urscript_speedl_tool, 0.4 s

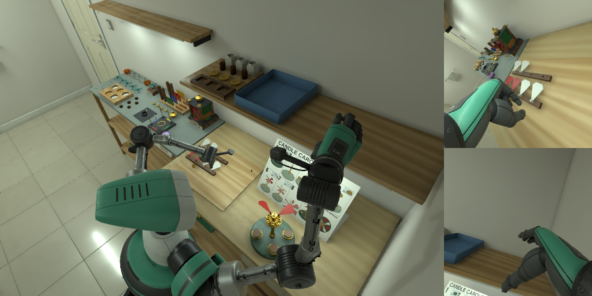R 226 456 481, 18 64 75, 58 -68 45, 96, tips 15 -12 123, 21 106 124, 4 106 125, -13 107 122, -28 104 102. L -152 1008 909, -9 100 3, 21 4 -98, 2, tips 15 -34 124, 16 -59 126, 7 -44 74, -10 -40 66, -22 -39 60. Base. Camera 1133, -6 70 71, 100 9 0

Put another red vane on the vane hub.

speedl(in_tool([0.000, 0.000, 0.000, 0.00, 0.00, 0.00]), a=5) # right
rq_move(0) # right
set_thumb([0.000, 0.000, 0.000]) # right
set_index([0.000, 0.000, 0.000]) # right
set_middle([0.000, 0.000, 0.000]) # right
set_ring([0.000, 0.000, 0.000]) # right
set_little([0.000, 0.000, 0.000]) # right
speedl(in_tool([-0.105, -0.229, 0.087, -0.06, 0.07, -0.96]), a=5) # left
rq_move(248) # left
set_thumb([0.000, 0.000, 0.000]) # left
set_index([0.000, 0.000, 0.000]) # left
set_middle([0.000, 0.000, 0.000]) # left
set_ring([0.000, 0.000, 0.000]) # left
set_little([0.000, 0.000, 0.000]) # left
set_base([0.000, 0.000, 0.000])
